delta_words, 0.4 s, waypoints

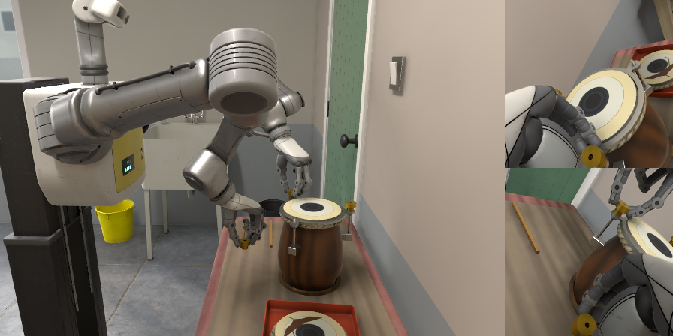R -24 449 870, 1 100 1, 86 -1 50, 21, tips 16 33 134, 25 69 135, 7 70 135, -11 44 65. L 109 359 994, 0 100 0, -69 0 72, 21, tips 15 -32 134, 26 -68 135, 7 -70 134, -11 -47 60. Base. Camera 595, 0 28 96, 100 1 0

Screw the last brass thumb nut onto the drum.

R right 11 up 96 near 5 cw 2 close 14t500513497i499494498m500494498r500502496 L right 1 tipaway 0 close 15t500491498i499506498m500502500r500500500 B500500500
